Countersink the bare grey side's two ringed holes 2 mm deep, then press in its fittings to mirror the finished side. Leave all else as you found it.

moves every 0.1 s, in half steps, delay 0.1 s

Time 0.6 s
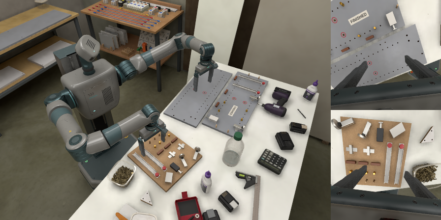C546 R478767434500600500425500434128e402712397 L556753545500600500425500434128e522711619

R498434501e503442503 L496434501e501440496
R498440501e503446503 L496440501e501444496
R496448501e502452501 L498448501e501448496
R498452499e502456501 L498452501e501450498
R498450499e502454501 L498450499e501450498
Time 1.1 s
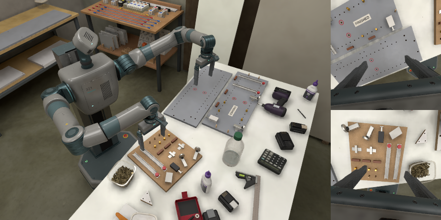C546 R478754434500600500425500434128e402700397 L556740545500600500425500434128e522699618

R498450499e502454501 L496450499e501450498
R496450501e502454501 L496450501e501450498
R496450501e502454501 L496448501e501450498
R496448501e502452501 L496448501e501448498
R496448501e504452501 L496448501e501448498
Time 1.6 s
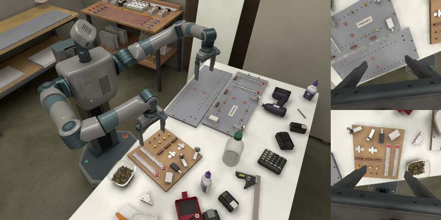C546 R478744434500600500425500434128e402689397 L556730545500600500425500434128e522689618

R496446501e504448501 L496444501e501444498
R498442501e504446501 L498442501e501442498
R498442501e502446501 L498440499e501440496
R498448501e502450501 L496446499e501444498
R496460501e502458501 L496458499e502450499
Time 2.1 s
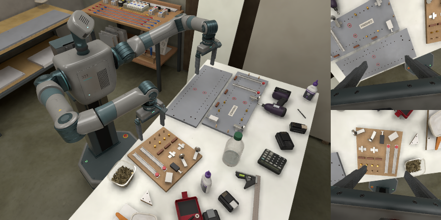C546 R478733434500600500425500434128e402678397 L556719545500600500425500434128e522677618

R496474499e502472499 L496472501e501464498
hold
hold
R498496501
hold
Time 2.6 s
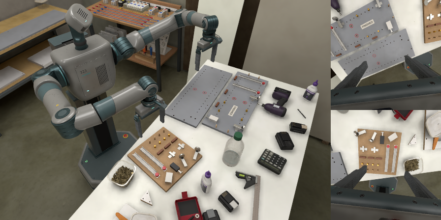C546 R478728434500600500425500434128e402672397 L556713545500600500425500434128e522671619

hold
hold
R496490501 L501502504500494500460
R496482501 L508508508499484498460
R496466501 L519518518501470498461e504522501
R496452501 L530528525501456498500e506534500
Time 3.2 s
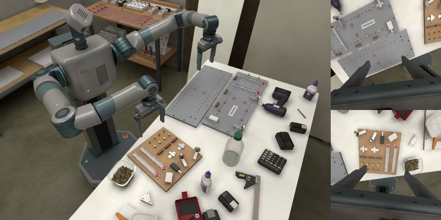C546 R478727434500600500425500434128e402671397 L557714546500600500427500432092e521671619

R494438500 L539538535503440497500e505536503
R487432497e492450508 L545544542503428497500e500528506
R470436489e473440501 L548548545505422496500
R448446483500498500500e455448487 L546548548505422496500
R420464474500496500500 L542548549505422496500
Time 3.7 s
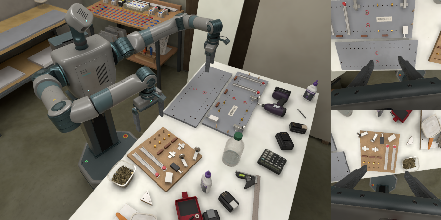C546 R476715433500600500425500434128e400663398 L566722553501600503463503407084e522678621

R397478466500494500500 L540550547505420496500
R381490460500494500500 L537552546505420496500
R373494458500494500500 L537550546506420498500
R371498459 L535544546506420498500
R369498459501494502500e381512458 L535538546506420500500
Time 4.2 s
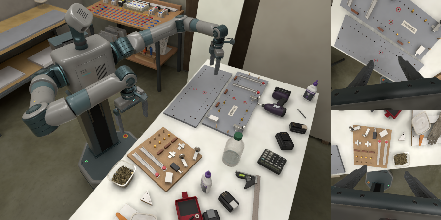C546 R453710425501600499428500431128e376660387 L576735564499600507526507404084e521683622

R368500457501494502500e377510465 L535528546506422500500
R366500458501494502500 L535518546504422501500
R366500458501494502500 L537508544504422501500
R366498458501494502500 L538502541504420501500
R368498455501494502500 L540498539505420503500
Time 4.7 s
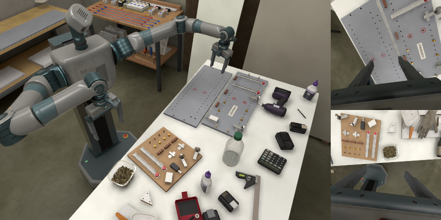C546 R429710417501600499430500428128e354662381 L583740572493599508571511430084e522683621

R368500455501494502500e367524497 L540498535505422503500
R368500457501494502500e364526504 L539496531503424503500
R370498457500494500500e364526512 L538496527503426503500
R368498457e365530520 L533496522502436501500
R369500459501494502500e369530527 L528496517502448501500
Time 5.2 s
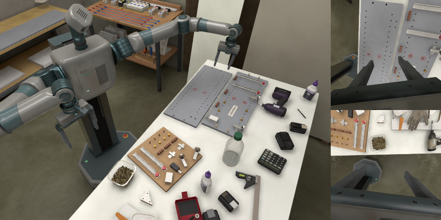C546 R399710407501600500434500425128e318669382 L593740580485599504598515486084e526678613

R373500460501494502500 L517496510502468499500
R379500460
R393500465501496502500
R412500472
R443500482
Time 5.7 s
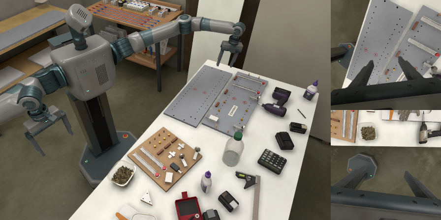C546 R376710399501600500436501423128e297675388 L596740582484599502599516505084e527678611

R473498493498498501500 L498498501500500500500
R491498498
hold
R498498501500500500500
R496500501
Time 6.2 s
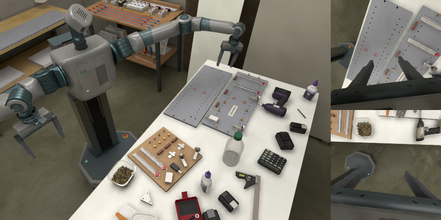C546 R369710397500600500438500422128e291677391 L596740582484599502599516505084e527678611

hold
hold
L494494502
hold
hold
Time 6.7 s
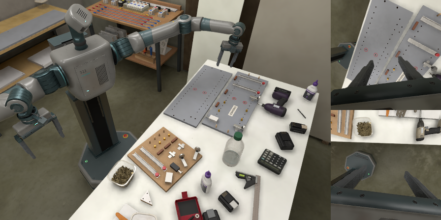C546 R369711397500600500438500422128e291677391 L596740582484599502599516505084e527678611

hold
hold
hold
B498504497
B496510493
B493516489
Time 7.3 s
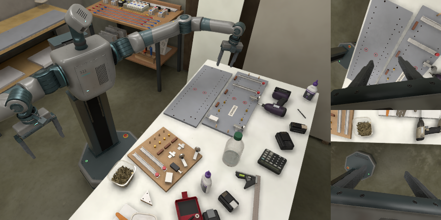C546 R368711398500600500437500423128e290677393 L597739581484599503599516504084e529678612

B490522486
L499500504 B488528482
B486533478
B484538474
B482543471
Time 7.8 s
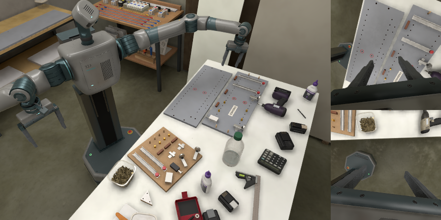C546 R366711413500600500432500427128e288677410 L606740581484599503599516498084e538678615

B480547468
B478551465
B477555462
B476559460
B475561459
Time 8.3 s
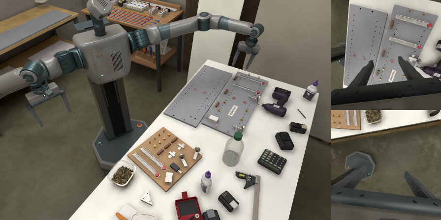C546 R364711442501600500423500436128e286677447 L623739576485599506598516485084e560678619

B475563457
B474565456
R498498501 B473567455
B473567455
B473567455
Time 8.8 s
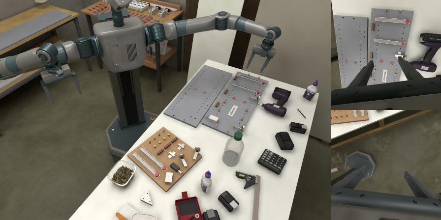C546 R367711479500600500413500450128e291677496 L646740568486599508594516469084e590678620

B473566455
B473565455
B474563457
B475561459
B476559461
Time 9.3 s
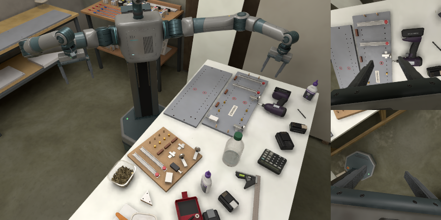C546 R376710515500600500406500465128e305677545 L666740556487599510587516453084e620678616

B477555462
B479551465
B481547468
B482543471
B484538474
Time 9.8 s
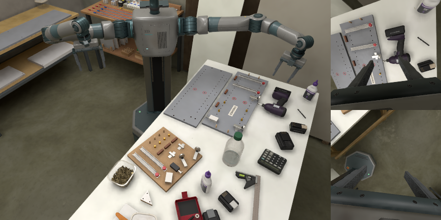C546 R388710542500600500402500478128e322677583 L681740543489599512580516442084e644678610

B486533478
B488527481
B490521485
B493515489
B496509494
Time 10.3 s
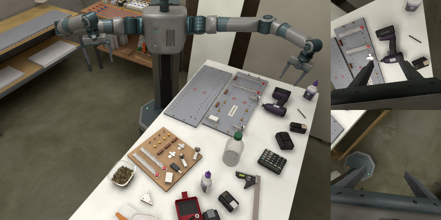C546 R396710556500600500401500486128e334677604 L688740536490599513575516436084e657678604

hold
hold
hold
hold
hold
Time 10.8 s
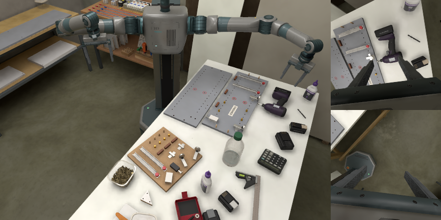C546 R396711557500600500401500486128e335677606 L688740535490599513575516436084e659678604

hold
hold
hold
hold
L502504506
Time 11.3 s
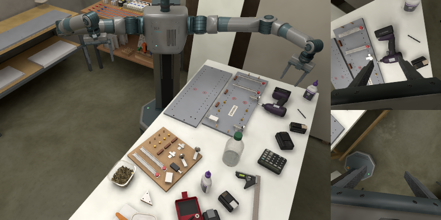C546 R397710557500600500401500486128e336677606 L688740535490599513575516436084e659678604

L506514509
L511536511
L513558511500498500500
L513588511
L513606509500496500500
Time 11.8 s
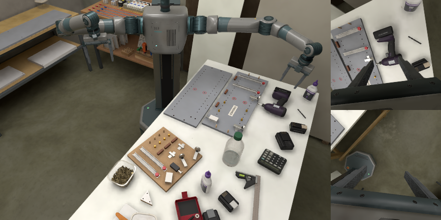C546 R396710557500600500401500486128e336677606 L690747537490599513575516436084e659680604

L510610508e500540494
L508602506
L504582505
L501560504
L499534504
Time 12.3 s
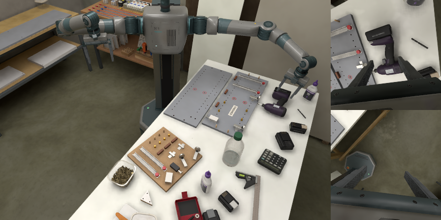C546 R397710557500600500401500486128e336677606 L692770538489599513576517437084e659687602

hold
hold
hold
hold
L498510501499498498500
L499526502
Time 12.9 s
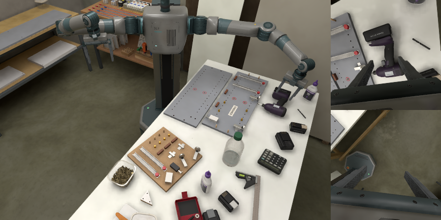C546 R397710557500600500401500486128e336677606 L692772538489599513576516437084e659688603

L497548503
L497562503498498501500
L499570502
L499570502
L499564502
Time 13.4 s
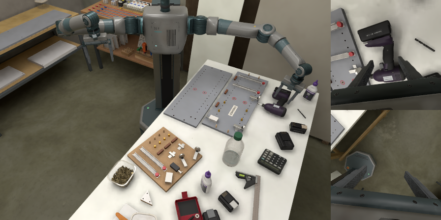C546 R396710557500600500401500486128e336677606 L692782538490599512577516438084e659691601

L498554501
L499540502
L499528502
L499514502499500498500
hold
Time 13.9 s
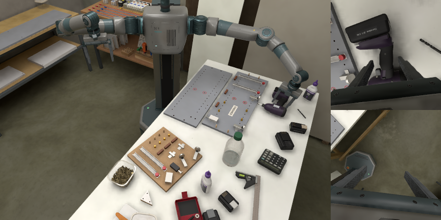C546 R397710557500600500401500486128e336677606 L692794538489599512577516438084e657695597

hold
hold
L498496501500500500460
L498496501500500500460
L498498501500500500460
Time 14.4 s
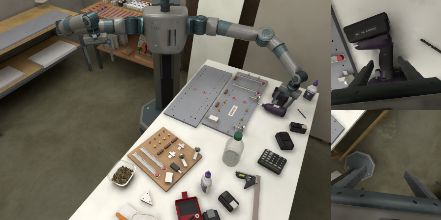C546 R396710557500600500401500486128e336677606 L692795538490599512577515438081e657695597

L499498502500500500460
L499498502500500500490
L499498502500500500490
L499498502500500500490
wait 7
L501498502
hold
hold
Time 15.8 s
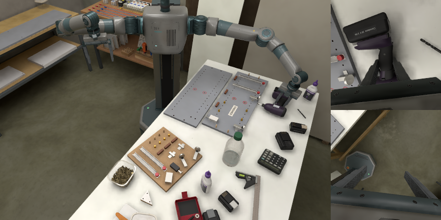C546 R396710557500600500401500486128e336677606 L692795538490599512577516438045e657696596

hold
L499492502
L499482502
L499464502
L499442502
L496420501
L494400502
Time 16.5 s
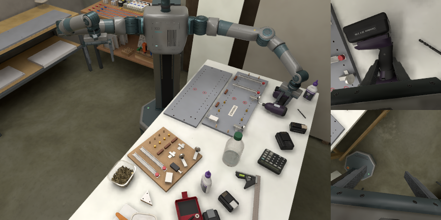C546 R397710557500600500401500486128e336677607 L693790538490599512577515438045e658693600

L494396502
L496398501
L499404502
L498404499498502501500
L498406492495508497500
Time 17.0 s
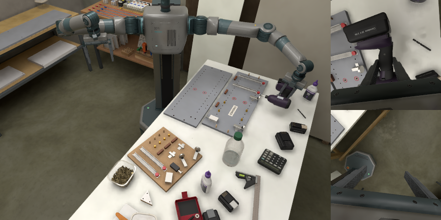C546 R397710557500600500401500486128e335677607 L693772538490599512577515438045e660689605

L500408485492514494500
L501412475489522491500
L503416466486528487500
L504418460481534484500
L505420457481536484500
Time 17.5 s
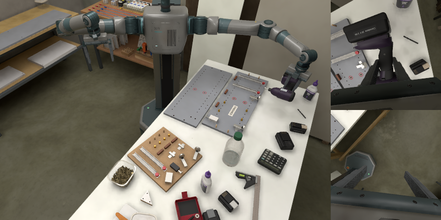C546 R397710557500600500401500486128e335677607 L694755533498600505568505427045e661686608

L505418457479538483500
L502418456479538483500
L500416454479538483500
L496416454479536485500
L489416451478536487500
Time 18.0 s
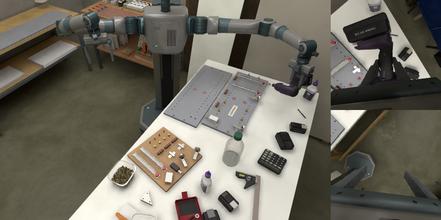C546 R397710557500600500401500486128e335677607 L695742524509599490546487412045e661685611

L478416448476536488500e499486502
L466416445477538490500e498484501
L458416443475538490500e498484501
L451418443475538492500
L445420442473538493500
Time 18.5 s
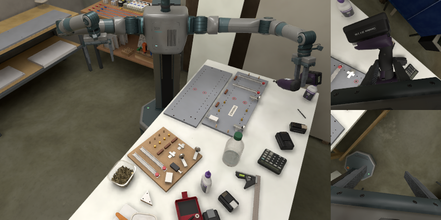C546 R397710557500600500401500486128e335677607 L691727512511595470519468407045e661683612

L435426445474536495500
L422436449474536497500
L407452455474538497500
L391466459473538499500
L377476465473538501500
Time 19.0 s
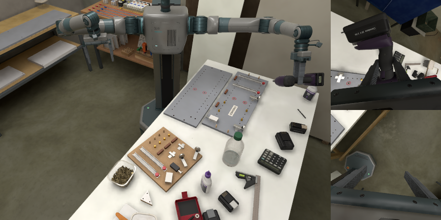C546 R397710557500600500401500486128e335677607 L675714498501585448489448415045e662683614

L365480470474538503500
L357482477474538505500
L355484484475538507500
L352484488473538507500
L350484495474538509500
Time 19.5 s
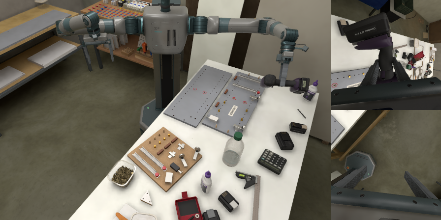C546 R397710557500600500401500486128e335677607 L650713491484575436471434430045e662686617

L349486502476538511500
L349484508476538511500
L350484514476536513500
L350484520476536513500
L352484528479536514500
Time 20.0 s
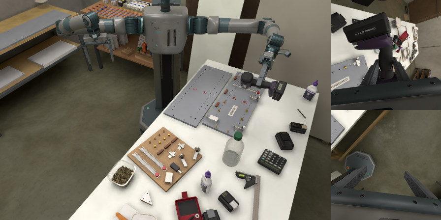C546 R397710557500600500401500486128e336677606 L615711491458559431459420456045e663688619

L352484534479536516500
L354484542482536517500
L355484548482536517500
Re502500499 L359482553482536519500e497494482
L362484558482536519500e496494478
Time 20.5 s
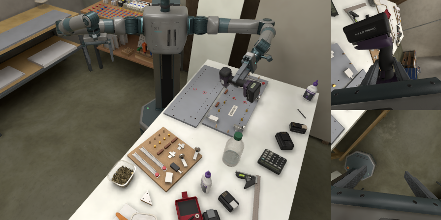C546 R397710557500600500401500486128e336677606 L587710497436545438460411477045e663689617

L364484564483536521500e495494474
L373486566485534521500
L412488549490524515500
L456490529
hold
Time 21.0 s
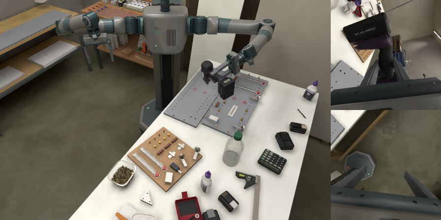C546 R396711557500600500401500486128e336677607 L559709508417528452470405496045e662688612

hold
hold
hold
L460490528496512507500
L424488550492522515500
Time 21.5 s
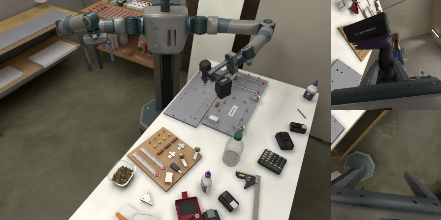C546 R397710557500600500401500486128e336677607 L558709509416527453471404497045e662688612

L407488563490528517500
L420488557492524515500
L449490541494516510500
hold
L492492510
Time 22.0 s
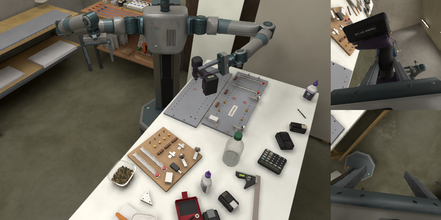C546 R396711557500600500401500486128e336677607 L543708519407517467480402506045e660690607

hold
L499492504
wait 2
B498500503
B496500506
B494500509
